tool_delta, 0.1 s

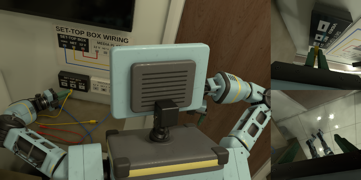R 317 767 692, 0 100 1, 97 0 -24, 110. L -268 873 913, 75 1 66, 0 -100 1, 12. Base. Camera 1010, 7 66 75, 99 -11 0

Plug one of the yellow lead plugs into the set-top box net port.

R500500500 L506500506500501499488 B500500500
